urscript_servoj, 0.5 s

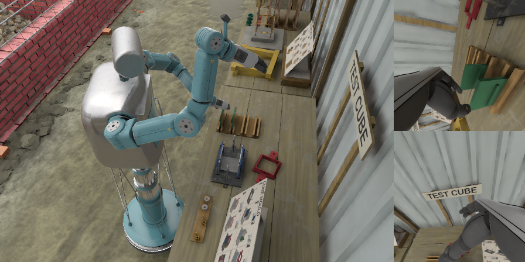R joints 110 11 -24 69 49 -115 88, 514 -115 811, 24 72 -65, 85 -48 -21, 96, tips 15 -12 123, 21 106 124, 4 106 125. L joints 40 52 -74 101 -2 -68 44, 477 361 146, 16 62 -77, -97 24 0, 18, tips 15 -24 124, 15 -70 125, 6 -44 74. Torso joints 490. Base. Camera 345 -1014 1421, -2 68 -73, 100 0 -2
servoj([1.9117, 0.1982, -0.4227, 1.2098, 0.8536, -2.0098, 1.5393]) # right
rq_move(0) # right
set_thumb([0.015, -0.012, 0.123]) # right
set_index([0.021, 0.106, 0.124]) # right
set_middle([0.004, 0.106, 0.125]) # right
servoj([0.7014, 0.9028, -1.2983, 1.7546, -0.0327, -1.1930, 0.7645]) # left
rq_move(207) # left
set_thumb([0.015, -0.024, 0.124]) # left
set_index([0.015, -0.070, 0.125]) # left
set_middle([0.006, -0.044, 0.074]) # left
set_torso([0.490])
set_base([0.000, 0.000, 0.0000])

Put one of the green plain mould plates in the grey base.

servoj([0.6467, 0.8468, -1.3080, 1.6346, -0.1210, -1.1135, 0.8278]) # left
set_middle([0.006, -0.043, 0.074]) # left
set_base([0.000, 0.000, -0.0002])
